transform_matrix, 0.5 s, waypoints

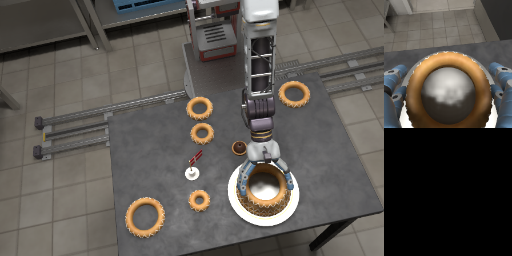R 903 -63 85, 68 -6 -73, -8 -100 0, 120, tips 19 -68 147, 18 68 147, -18 72 145, -18 -72 145. Camera 1222 -245 1075, -49 0 -87, 18 98 -10
matrix: 0.727 -0.082 0.682 0.903 -0.058 -0.997 -0.058 -0.063 0.684 0.003 -0.729 0.085; gripper: 0.120; thumb: 0.019 -0.068 0.147; index: 0.018 0.068 0.147; middle: -0.018 0.072 0.145; ring: -0.018 -0.072 0.145

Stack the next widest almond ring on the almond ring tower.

matrix: 0.725 -0.082 0.684 0.903 -0.057 -0.997 -0.058 -0.063 0.686 0.003 -0.727 0.074; gripper: 0.121; thumb: 0.019 -0.070 0.147; index: 0.018 0.070 0.147; middle: -0.018 0.070 0.147; ring: -0.018 -0.069 0.147
